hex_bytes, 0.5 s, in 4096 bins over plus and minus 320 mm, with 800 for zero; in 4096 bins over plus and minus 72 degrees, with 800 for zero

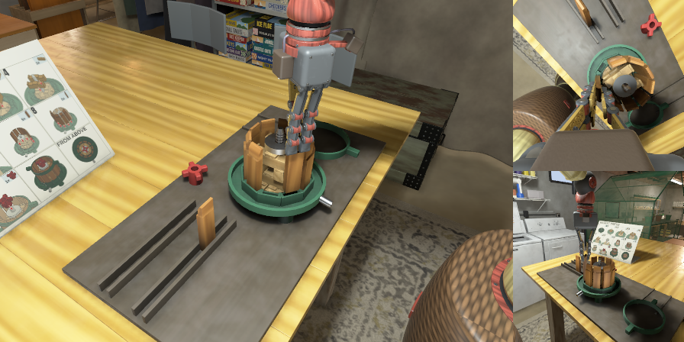R 78 364 539, 0 100 -1, -37 0 93, 9. Camera 558, 1 63 78, 100 -2 0

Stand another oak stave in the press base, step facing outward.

80280A87C800800800FFD
